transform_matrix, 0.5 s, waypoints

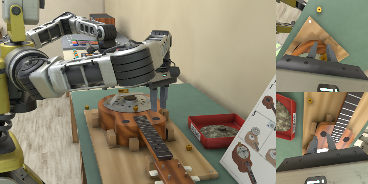R 403 -267 114, 0 0 -100, -98 -19 0, 30. L 374 50 101, 0 0 -100, 97 24 0, 30. Base. Camera -146 -1092 485, 47 82 -31, 87 -50 0
right matrix: 0.194 -0.981 -0.004 0.403 -0.981 -0.194 0.002 -0.267 -0.003 0.003 -1.000 0.114; gripper: 0.030
left matrix: -0.240 0.971 0.000 0.374 0.971 0.240 0.001 0.050 0.000 0.001 -1.000 0.101; gripper: 0.030
base: 0.000 0.000 0.000

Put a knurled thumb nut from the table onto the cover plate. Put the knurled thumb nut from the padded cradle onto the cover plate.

right matrix: 0.024 -1.000 0.002 0.439 -1.000 -0.024 0.001 -0.365 -0.001 -0.002 -1.000 0.056
left matrix: 0.032 0.999 0.002 0.322 0.999 -0.032 0.000 0.130 0.001 0.002 -1.000 0.041
